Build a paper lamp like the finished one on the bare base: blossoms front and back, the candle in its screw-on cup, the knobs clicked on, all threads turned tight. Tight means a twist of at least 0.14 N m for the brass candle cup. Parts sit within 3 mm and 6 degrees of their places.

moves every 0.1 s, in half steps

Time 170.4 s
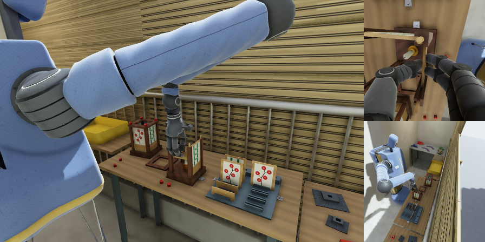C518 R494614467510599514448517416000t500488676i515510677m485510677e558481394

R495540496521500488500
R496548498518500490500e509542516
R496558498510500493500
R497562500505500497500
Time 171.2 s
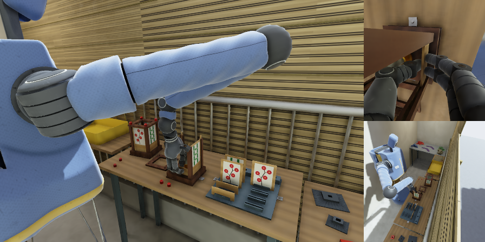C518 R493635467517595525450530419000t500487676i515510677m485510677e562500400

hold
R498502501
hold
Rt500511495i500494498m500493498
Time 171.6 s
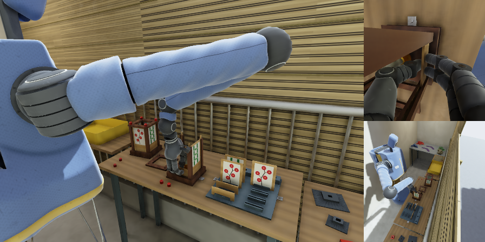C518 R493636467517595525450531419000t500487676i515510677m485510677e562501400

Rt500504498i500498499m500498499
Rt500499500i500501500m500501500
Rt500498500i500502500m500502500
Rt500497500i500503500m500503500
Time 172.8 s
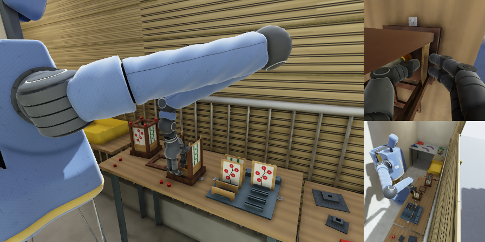C518 R494634467517595526450531419018t500479677i515519678m485520678e562498400

R496428501497500500500
R498416501492500503500
R501416504484502509500e487424468
R501424504476500514500e485432472
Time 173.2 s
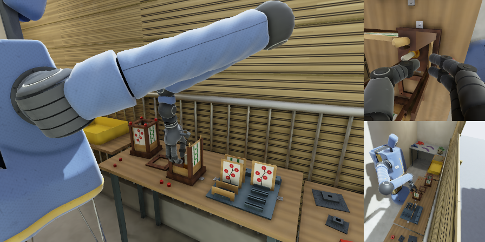C518 R494617467515597520448525418018t500479677i515519678m485519678e559484395

R499432506473500517500e487442478
R501432504473500517500e487452485
R504428502474500516500e487458485
R509422496479500515500e486456473
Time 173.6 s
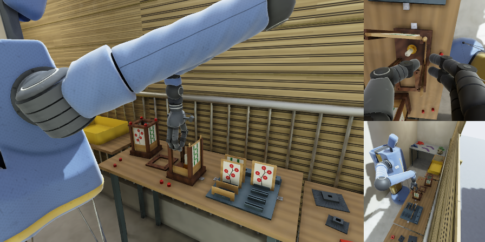C518 R494602467503600502447503415018t500479677i515519678m485519678e556472390

R530426477487500509500e493462441
R552438456e503474410
R563476441500500500500e515500399
R568516437502500499500e521526405
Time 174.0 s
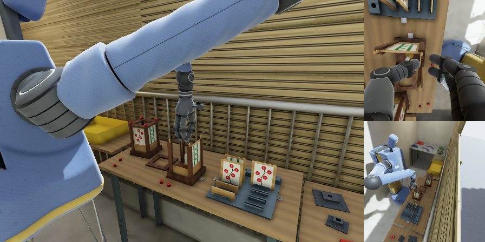C518 R504590459499600497447497416018t500479677i515519678m485519678e556467373

R565552442e525548421
R558572450e525556438
R553580453500500497500e524560444
R553580453502500496500e520558442
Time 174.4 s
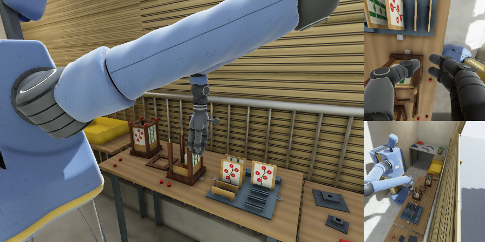C518 R518604447499600498447497415018t500479677i515519678m485519678e562479358

R553580450e516558442
R552580452502500499500e513558442
R553580453503500498500e511560439
R553580453e507556441
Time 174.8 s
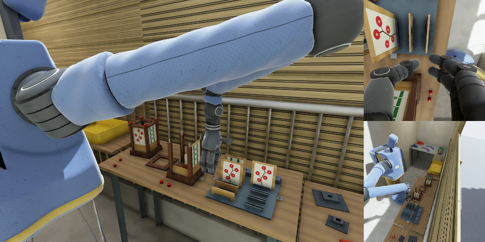C518 R530622437499600499447499415018t500479677i515519678m485519678e565492345

R548578457e505552452
R537574466
R521560478e506552474
R506544491e506554481
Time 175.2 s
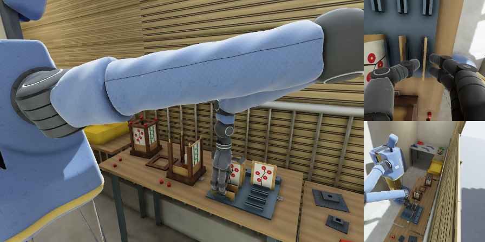C518 R539638430499600499447499415018t500479677i515519678m485519678e566503338

R500524497
R498506501502500499500
R498498501
R497498500
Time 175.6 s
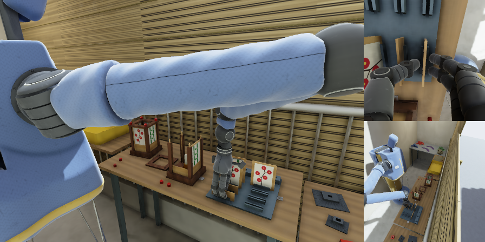C518 R539641429500600500447500415018t500479677i515519678m485519678e566507336

Rt500504500i500496500m500495500
Rt500505500i500495500m500494500
Rt500505500i500495500
Rt500505500i500495500m500494500
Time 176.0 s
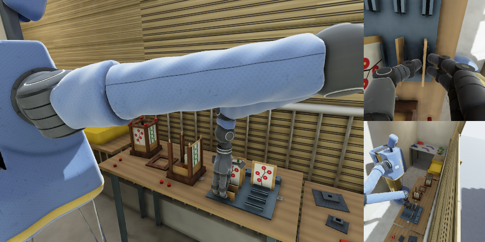C518 R539641429500600500447500415009t500483677i515515678m485515678e566507336

Rt500505500i500495500m500494500
Rt500505500i500495500m500494500
R497496500t500501500i500495500m500498500
R497476500t500503498i500497498m500496498e498504487
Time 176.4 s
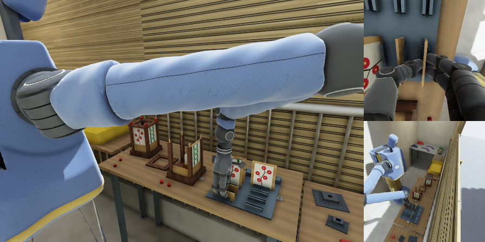C518 R539641429500600500447500415002t500486677i515511679m485511679e566507336

R494454502499498498500t500509496i500494497m500492496e497496482
R476436504499488498500t500515493i500491495m500489495e497478492
R459428507499478498500t500515493i500490496m500489495e496466505
R445424512499470498500e497458517
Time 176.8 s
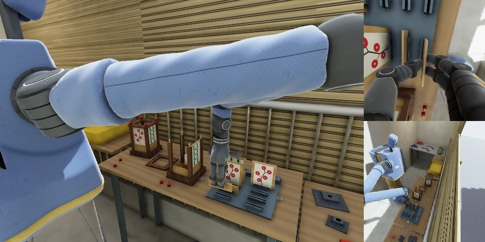C518 R535628430501600500454500411000t500488676i515510678m485510678e565503335

R437424518498464501500i500490496m500489495e495450531
R434422524497462500500
R436422530497462500500
R439420535498462501500
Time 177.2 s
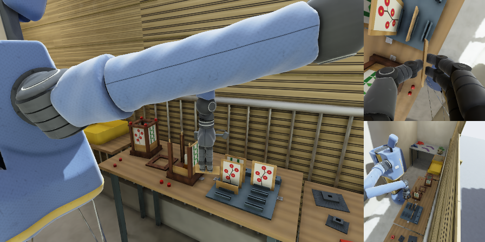C518 R523614434502600499477500403000t500488676i515510678m485509678e564491343

R443420540498462501500e487438558
R446422545497464500500e486434564
R447424550497462500500e483436563
R452432551498462501500e481444560
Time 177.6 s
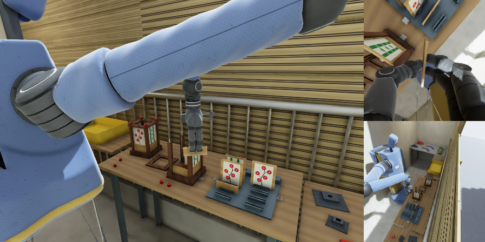C518 R510595444503600499508498400000t500488676i515510678m485509678e561477357

R456438555498462501500e478444562
R460458558498462501500e474444567
R461476559498462501500e476456571
R467488560498464501500e480474573
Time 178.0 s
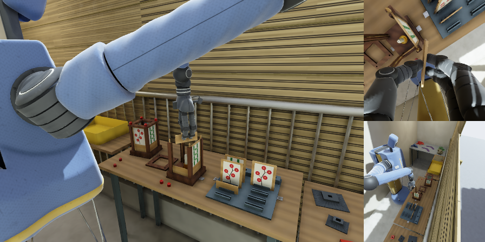C518 R502585456503600498536497407000t500488676i515510678m485509678e556465372

R468496562498464501500
R469500563498462501500
R470498562499462498500
R472498561499462498500
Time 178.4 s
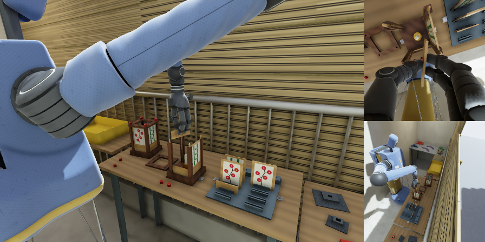C518 R496585470504600497561495421000t500488676i515510678m485509678e552463389

R473498563500464500500e477488565
R476502563498464501500e476490563
R478504559498466501500e477496561
R483518546500474500500
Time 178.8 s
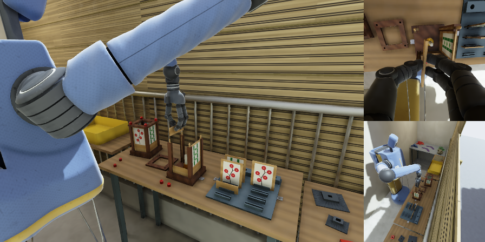C518 R491585482504600496578494438000t500488676i515510678m485509678e546461404

R490532527502484499500
R494538512
R497532502
R497518500
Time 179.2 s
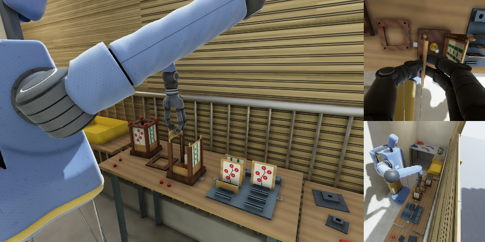C518 R489592487505600496584494446000t500488676i515510678m485509678e546465410

R496506498500500500500
hold
hold
R498502501500496500500
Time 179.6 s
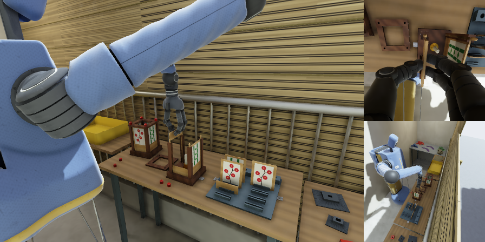C518 R489593487505600496584494447000t500488676i515510678m485509678e546465410

R498506501500494500500
R498508501500496500500
R497506500
R497506500
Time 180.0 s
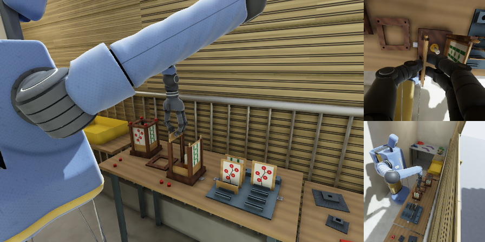C518 R490595487505600496586494449000t500488676i515510678m485509678e547466411

R497506500
R498506501
R498506501
hold
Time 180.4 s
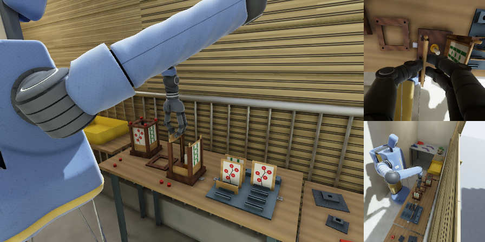C518 R490596487505600496586494449000t500488676i515510678m485509678e547467411

hold
hold
R496518501
R496538501500500497500
R496550501497500492500e489520544
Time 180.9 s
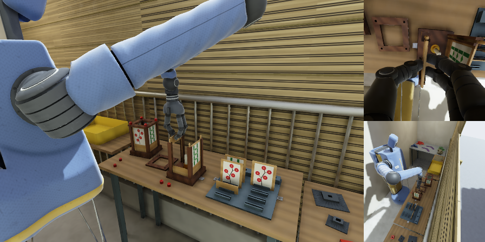C518 R490600487505600496586494449000t500488676i515510678m485509678e547470413

R496554501494500487500e476516563
R494556502490500482500e468518579
R494556502487500482500e459516588
R494554502487500482500e441500593
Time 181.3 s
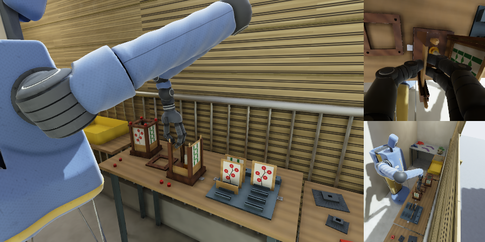C518 R489613487516598489584481450000t500488676i515510678m485510678e541473429

R494554502489500481500i500489495e431490593
R494556502492500486500e448510576
R496560501496500491500e475534554
R499564498e494546536
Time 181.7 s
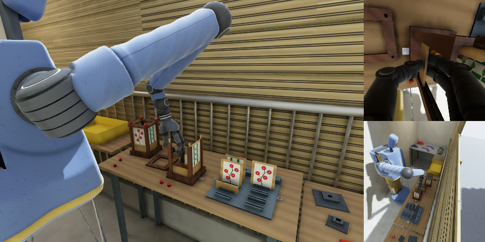C518 R489625488526595483582469451000t500488676i515511678m485510678e530476445

R499560498
R497546500
R497532500
R497516500
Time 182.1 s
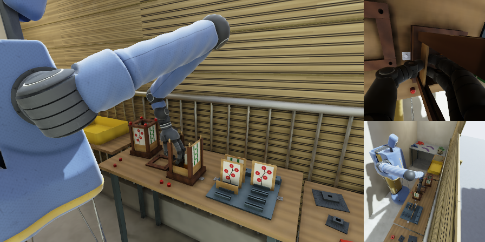C518 R489635488526595483582469451000t500488676i515511678m485510678e530484450

hold
hold
hold
Rt500506498i500494498m500494498
Rt500501500i500499500m500499500
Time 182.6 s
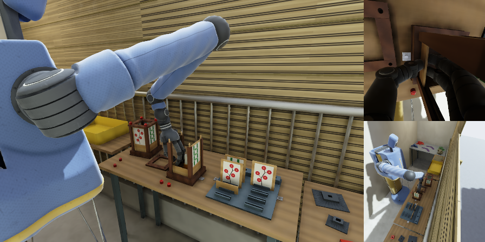C518 R489636488526595484582469451000t500488676i515511678m485511679e530484450

Rt500498500i500501500m500501500
Rt500497500i500503500m500503500
Rt500496499i500504499m500504499
Rt500494500i500506499m500507499
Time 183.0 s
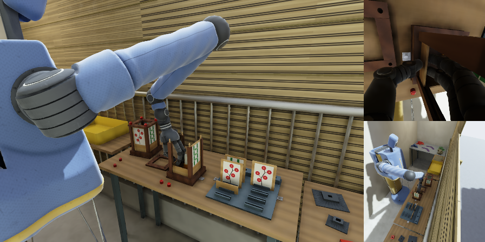C518 R489636488526595484582469451006t500485676i515514678m485513679e530484450

hold
Rt500497501i500503500m500504500
R500488500
R500466500
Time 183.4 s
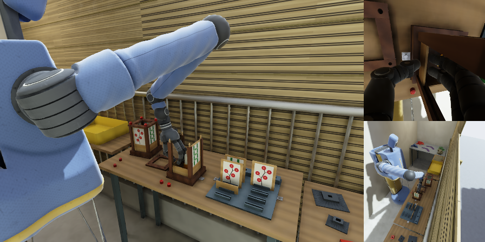C518 R489634488526595484582469451015t500480676i515518678m485518678e530484449

R497440500
R497424500501500502500
R499416498503500508500e516438442
R502412499509500516500e534440413
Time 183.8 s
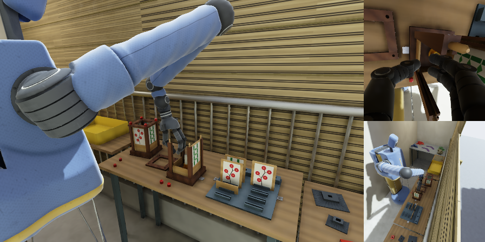C518 R489620487524596485582472451015t500480677i515518678m485518678e532472441

R503412498512500521500e551454391
R504412495514500524500e557464376
R514422492515508521500e552476380
R532442487510522515500e542486397
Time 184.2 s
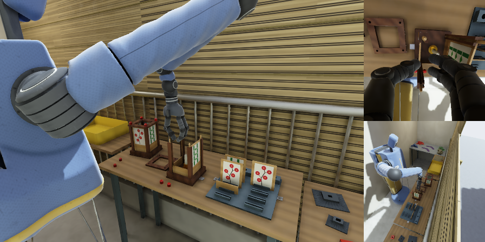C518 R492600486507600496583492445015t500480677i515518678m485518678e542463417

R546460482505532507500
R552472483502534503500
R553478482501536502500
R554480479500536500500
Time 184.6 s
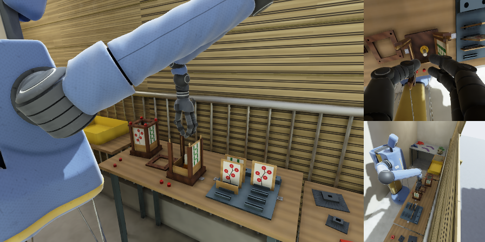C518 R503594482504600497566495425015t500480677i515518678m485518678e549463400

R552478480500536500500
R552478480500536500500
R552480480499536498500e509498454
R552484480499536498500e509500457
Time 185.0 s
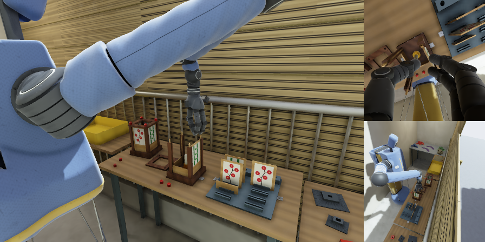C518 R515590478502600496544495410015t500480677i515518678m485518678e552463389

R551492482500536500500e512506458
R552500480500536500500
R552510480499536498500
R552522480499536498500
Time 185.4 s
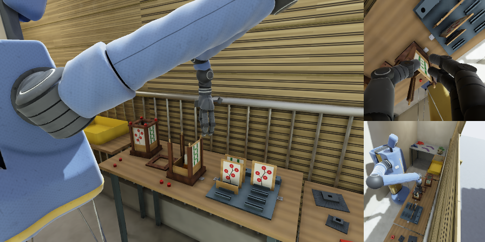C518 R527591474501600495518495402015t500480677i515518678m485518678e555466380

R553532482500536500500
R552536480500536500500
R552534480499536498500
R552534480499536498500e513526476
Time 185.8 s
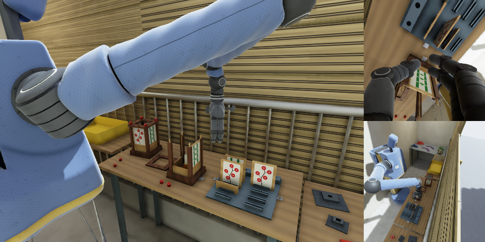C518 R539598470499600495490495401015t500480677i515518678m485518678e559474374

R552534480500536497500e512526475
R552534480500536497500e513528474
R552536480500536500500
R552536480500536500500
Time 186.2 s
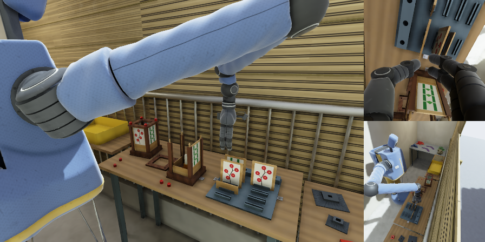C518 R552606466498600496464495407015t500480677i515518678m485518678e562480369

R549538483499532498500
R542544483499528498500
R529544489499520498500
R513542494499510498500e506522505
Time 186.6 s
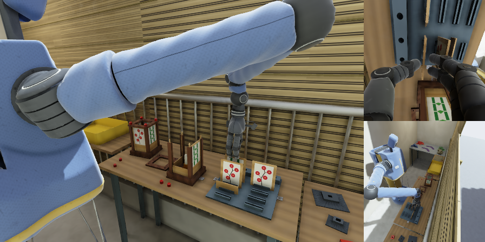C518 R560616463497600495447494415015t500480677i515518678m485518678e564487366

R502528499e503512505
R496512501e502508503
Re502504499
R497498500
hold
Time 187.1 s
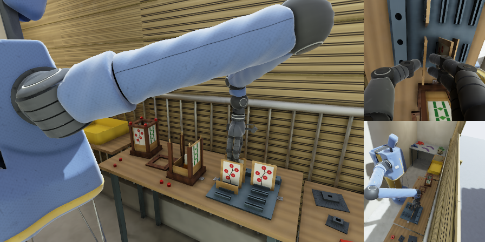C518 R560619462497600495447494415015t500480677i515518678m485518678e565489367

Rt500505500i500496500m500495500
hold
Rt500505500i500496500m500495500
Rt500505500i500495500m500495500
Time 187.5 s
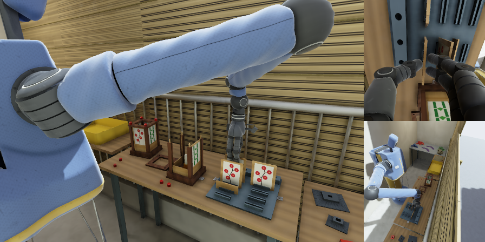C518 R560619462497600495447494415006t500485677i515515678m485514678e565489367

Rt500505500m500495500
Rt500505500i500495500m500495500
Rt500501500i500499500m500499500
Rt500506497i500496498m500495498
Rt500511494i500492496m500491496
Rt500515492i500489495m500489494
R497488500m500489495
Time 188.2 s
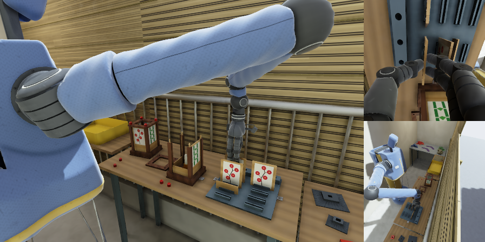C518 R560619462497600495447494415000t500489676i515511678m485511678e565489367

R496466501t500514494i500489496m500489495
R488442504500494500500e491468494
R474426508500486500500e486456498
R460416513500476500500e484450502
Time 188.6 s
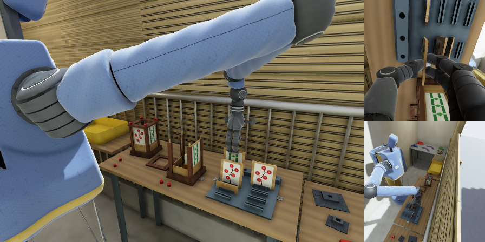C518 R559610463498600495450495414000t500489676i515511678m485511678e563482366

R449414518502468499500e482448505
R442412521500464500500e479444512
R437412522500464500500e477444516
R439412521501464502500e475444513
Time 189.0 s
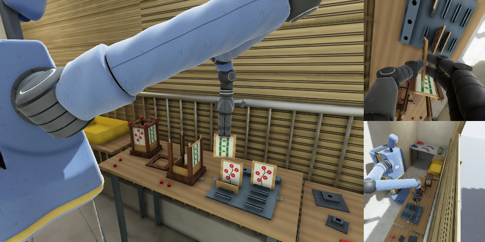C518 R546589467500600496475496403000t500489676i515511678m485511678e558470367

R441412520501462502500
R441418520498462501500e471444518
R439428521498464501500e457422525
R438442524500464500500e457426525
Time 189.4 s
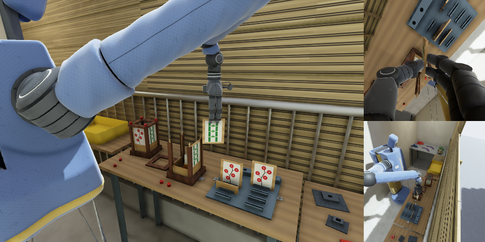C518 R534572472500600496503496400000t500489676i515511678m485511678e551456371

R439454521500462500500e467450523
R441468520501462502500e477470523
R441478520500464500500
R439486521500464500500
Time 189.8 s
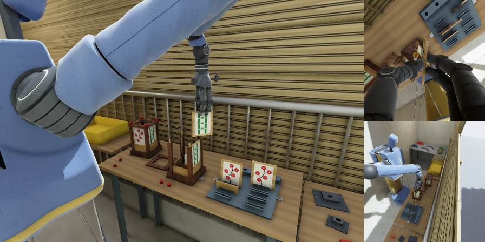C518 R521564476502600496530496405000t500489676i515511678m485511678e545447377

R439494521498464501500
R439498521498464501500
R438498519500462500500
R438498519501462502500e481484533
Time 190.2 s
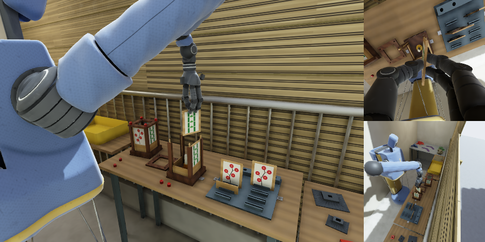C518 R508563481503600496556495417000t500489676i515511678m485511678e541444385

R441498520501464502500
R439500521500464500500
R441500520500464500500
R445506519500468500500
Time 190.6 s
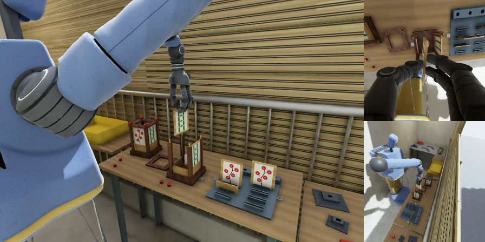C518 R496563485504600497576495436000t500489676i515511678m485511678e536440393

R456520514500474500500
R470530509500482500500e507524531
R485532503
R496526501
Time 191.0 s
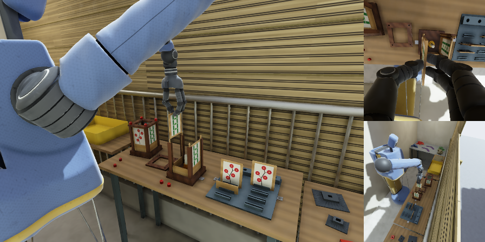C518 R490569487505600497584494447000t500489676i515511678m485511678e536443400

R497512500
R496502501500500500500
hold
hold
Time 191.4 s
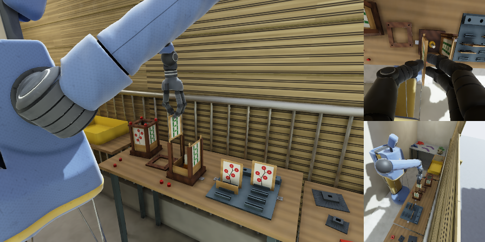C518 R489570487505600497584495447000t500489676i515511678m485511678e537444401

R498502501500498500500
R500506503
R498506501500498500500
R497506500
